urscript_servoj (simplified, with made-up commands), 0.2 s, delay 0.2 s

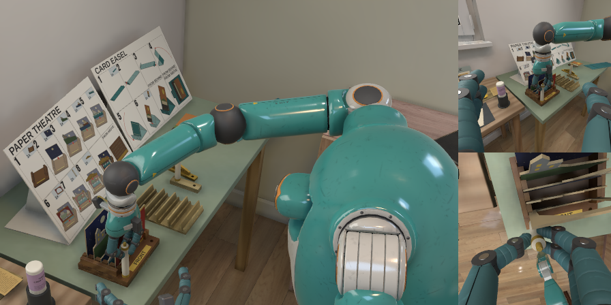R joints 92 10 -69 57 -108 93 -10, 516 61 869, 5 -11 -99, -28 -95 10, 4, tips 0 -11 145, 12 11 146, -12 10 146. L joints 1 32 36 127 -73 68 -137, 378 292 1052, 62 -78 -8, -78 -62 -4, 126, tips 0 75 145, 12 -74 147, -12 -74 147. Torso joints 470. Base. Camera 147 896 1790, 14 -81 -57, -97 -23 9
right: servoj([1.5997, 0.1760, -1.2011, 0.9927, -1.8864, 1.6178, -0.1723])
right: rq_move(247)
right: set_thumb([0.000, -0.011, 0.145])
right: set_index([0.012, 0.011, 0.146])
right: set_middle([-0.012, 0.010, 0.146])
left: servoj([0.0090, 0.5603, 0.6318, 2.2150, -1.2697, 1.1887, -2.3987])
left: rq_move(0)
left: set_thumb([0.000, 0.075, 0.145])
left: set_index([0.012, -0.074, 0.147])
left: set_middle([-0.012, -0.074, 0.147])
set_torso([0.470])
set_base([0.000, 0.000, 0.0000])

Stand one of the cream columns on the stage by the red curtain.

right: servoj([1.6022, 0.1806, -1.2024, 0.9990, -1.8834, 1.6207, -0.1691])
right: rq_move(255)
right: set_thumb([0.000, 0.009, 0.135])
right: set_index([0.012, -0.006, 0.138])
right: set_middle([-0.012, -0.006, 0.139])
left: servoj([0.0120, 0.5621, 0.6339, 2.2176, -1.2688, 1.1871, -2.3963])
set_torso([0.469])
set_base([0.000, 0.000, -0.0004])
